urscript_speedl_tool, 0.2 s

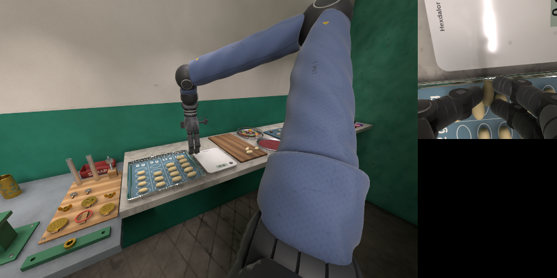R -84 325 641, 1 100 0, 31 0 -95, 8, tips 0 -16 177, 15 15 178, -15 15 178. Base. Head -56 22. Camera 406, 0 38 92, 100 0 0

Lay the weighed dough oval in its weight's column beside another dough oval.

speedl(in_tool([-0.245, -0.018, 0.000, 0.00, 0.02, -0.15]), a=5)
rq_move(255)
set_thumb([0.000, 0.000, 0.000])
set_index([0.000, 0.000, 0.000])
set_middle([0.000, 0.000, 0.000])
set_base([0.000, 0.000, 0.00])
set_head([0.00, 0.00])
